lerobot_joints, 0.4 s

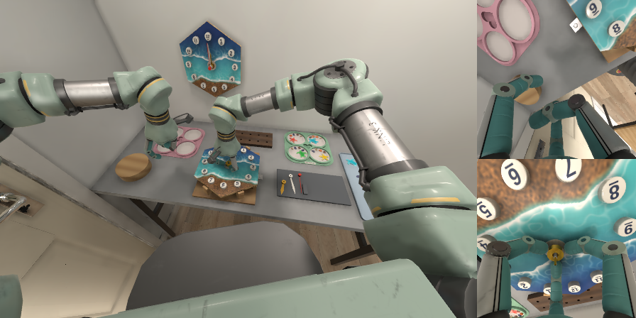R joints 100 13 -115 91 -103 79 -149, 506 -31 59, 0 0 -100, 94 34 0, 28, tips 0 -22 132, 19 11 133, -19 11 133. L joints 104 31 -105 102 -122 105 -85, 520 177 151, 10 16 -98, -49 -85 -19, 46, tips 0 -29 102, 28 -16 147, -28 -16 147. Torso joints 378. Base. Camera 104 -11 559, 64 -10 -76, -15 -99 0
{"right_j1.pos": 99.6, "right_j2.pos": 13.0, "right_j3.pos": -115.0, "right_j4.pos": 90.8, "right_j5.pos": -103.2, "right_j6.pos": 79.4, "right_j7.pos": -148.7, "right_grip.pos": 20, "right_thumb_x.pos": 0.0, "right_thumb_y.pos": -22.3, "right_thumb_z.pos": 132.4, "right_index_x.pos": 18.7, "right_index_y.pos": 10.6, "right_index_z.pos": 132.6, "right_middle_x.pos": -19.0, "right_middle_y.pos": 10.6, "right_middle_z.pos": 132.7, "left_j1.pos": 104.4, "left_j2.pos": 31.2, "left_j3.pos": -104.9, "left_j4.pos": 101.7, "left_j5.pos": -121.8, "left_j6.pos": 105.5, "left_j7.pos": -84.6, "left_grip.pos": 32, "left_thumb_x.pos": 0.0, "left_thumb_y.pos": -28.5, "left_thumb_z.pos": 102.2, "left_index_x.pos": 27.6, "left_index_y.pos": -16.1, "left_index_z.pos": 146.8, "left_middle_x.pos": -28.0, "left_middle_y.pos": -16.1, "left_middle_z.pos": 146.5, "t1.pos": 377.8, "forward.pos": 0.0, "left.pos": 0.0, "turn_left.pos": 0.0}

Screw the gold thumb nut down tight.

{"right_j1.pos": 99.5, "right_j2.pos": 12.9, "right_j3.pos": -114.7, "right_j4.pos": 90.8, "right_j5.pos": -103.4, "right_j6.pos": 79.7, "right_j7.pos": -145.0, "right_grip.pos": 12, "right_thumb_x.pos": 0.0, "right_thumb_y.pos": -16.4, "right_thumb_z.pos": 132.4, "right_index_x.pos": 14.7, "right_index_y.pos": 8.6, "right_index_z.pos": 132.6, "right_middle_x.pos": -14.0, "right_middle_y.pos": 8.6, "right_middle_z.pos": 132.7, "left_j1.pos": 104.4, "left_j2.pos": 31.2, "left_j3.pos": -104.9, "left_j4.pos": 101.6, "left_j5.pos": -121.8, "left_j6.pos": 105.5, "left_j7.pos": -84.6, "left_grip.pos": 32, "left_thumb_x.pos": 0.0, "left_thumb_y.pos": -28.3, "left_thumb_z.pos": 101.8, "left_index_x.pos": 27.5, "left_index_y.pos": -16.5, "left_index_z.pos": 146.7, "left_middle_x.pos": -27.9, "left_middle_y.pos": -16.9, "left_middle_z.pos": 146.8, "t1.pos": 377.8, "forward.pos": 0.0, "left.pos": -0.1, "turn_left.pos": 0.0}
